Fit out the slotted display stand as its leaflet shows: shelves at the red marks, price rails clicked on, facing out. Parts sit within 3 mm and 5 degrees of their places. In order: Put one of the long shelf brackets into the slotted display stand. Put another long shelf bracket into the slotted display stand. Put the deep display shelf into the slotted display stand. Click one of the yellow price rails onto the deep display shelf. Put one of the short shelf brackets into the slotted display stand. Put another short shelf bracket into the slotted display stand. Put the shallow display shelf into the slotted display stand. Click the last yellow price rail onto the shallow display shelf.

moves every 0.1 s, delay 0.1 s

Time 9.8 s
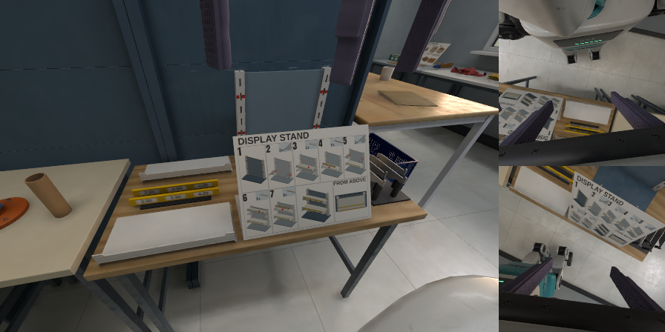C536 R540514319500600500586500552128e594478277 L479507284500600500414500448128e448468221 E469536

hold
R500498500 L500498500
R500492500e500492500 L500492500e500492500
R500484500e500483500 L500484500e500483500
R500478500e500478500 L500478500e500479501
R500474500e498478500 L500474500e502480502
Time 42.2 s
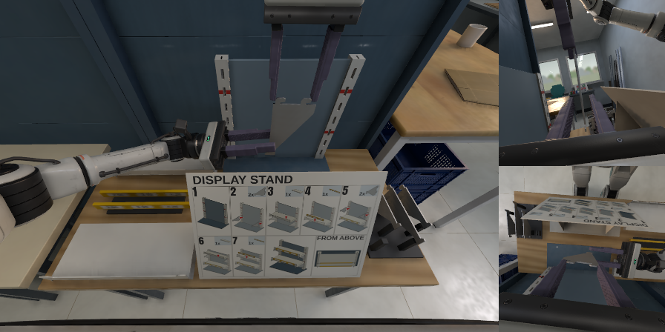C551 R521555339501600500400501506069e578493290 L516584339598482493494506400034e407567289 E500551

L511500500
L503500500
hold
L499500500500500500466
hold
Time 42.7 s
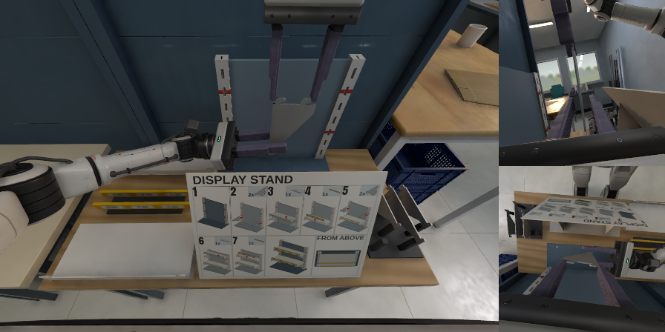C551 R521555339501600500400501506069e578493290 L522584338598482493494506400034e411568290 E500551

L500500500
hold
hold
hold
hold
hold
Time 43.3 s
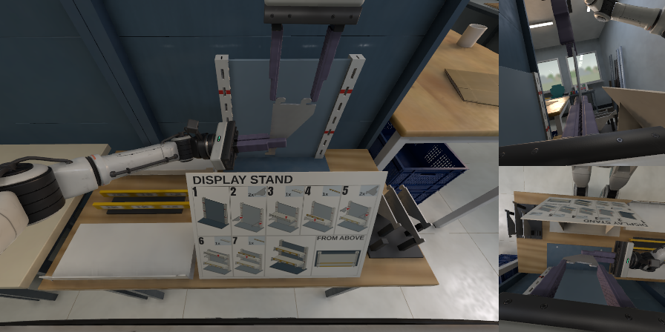C551 R521555339501600500400500506069e578493290 L522584338598482493494506400003e410568290 E500551

R500500500500500500517
hold
hold
hold
hold
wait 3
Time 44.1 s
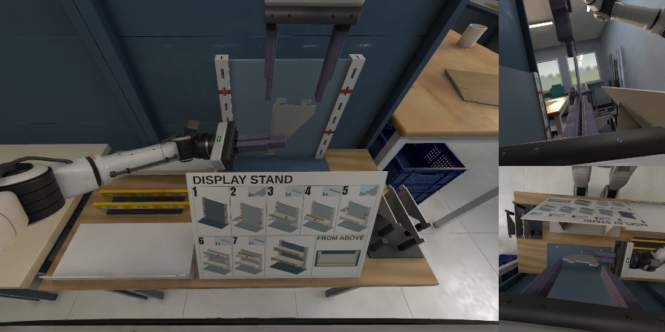C551 R521555339500600500400500506086e578493290 L521584338598482493494506400003e410568290 E500551

R500487499
R500475499500499500500
R504476498500493500500
R509484496500487500500 L500500500500500501500
R514492495500484500500 L497505501499499508500e489485502
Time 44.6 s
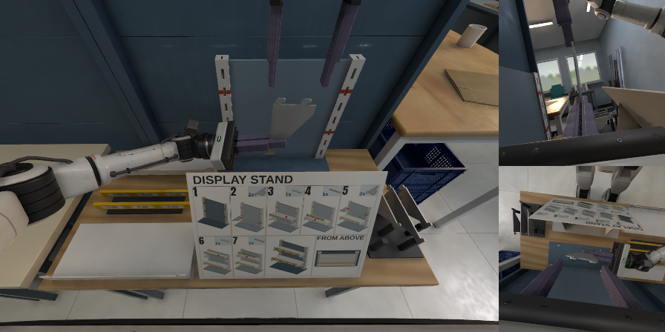C551 R522547338500600501400500499086e577491289 L522584338598482493494506400003e411568290 E500551

R517498494500482500500 L494509501499498515500e482473503
R517502493500482500500 L492510502500498518500
R517504493500482500460 L492511501500498518500
R517505494499482500460 L492511501500498518500
R516506494499482499460e515503494 L491510501500499518500
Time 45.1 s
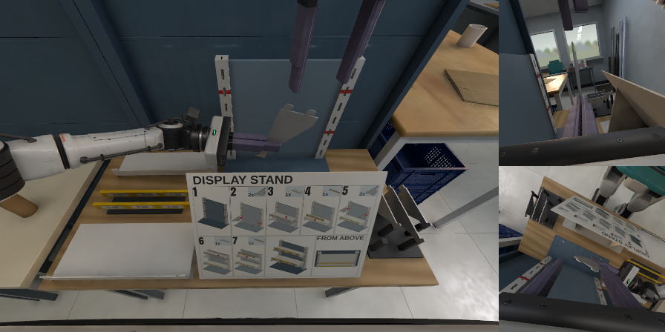C551 R531547335500600501406500465086e587493286 L518590339599511497496503400003e403555291 E500551

R516507494500482499500 L491510502499499518500
R516507493500482500460 L491510501499498518500
R516507493500482500468 L491510501499498518500
R516507494500482500500 L490510501500499518500
R515507494500482500500 L490511501500499518500
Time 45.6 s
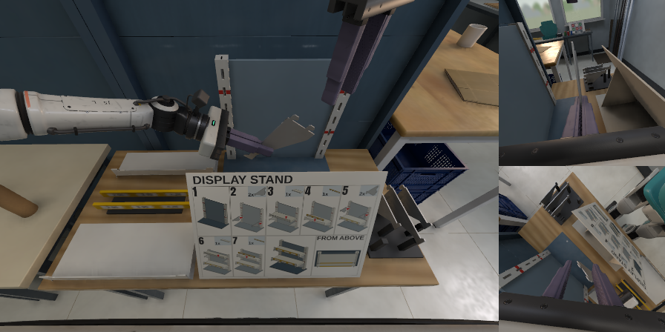C551 R540551331500600501424501435042e596496284 L513595340589545499499501400003e402535294 E500551

R516508494499482500500 L489510502499498518500e520458504
R516508494499482500500 L489509501499497518500
R516508494500482500500 L489509502499495516500
R516508493500482500500 L489508503497491511500e512478498
R515507494500482500500 L490507502495486507500e506484497
